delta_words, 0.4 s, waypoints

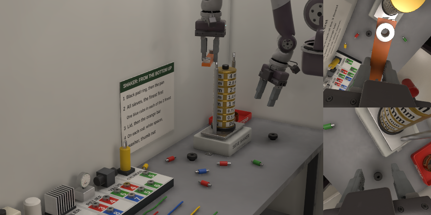R 373 596 1878, -29 96 3, -56 -19 80, 56. L 157 406 1747, -1 100 0, 97 1 -22, 27. Base. Camera 776, 0 32 95, 100 1 0

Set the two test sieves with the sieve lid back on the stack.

R right 30 down 43 away 32 tipaway 7 ccw 35 tipright 10 L right 14 up 1 away 27 tipaway 0 close 8 B500500500
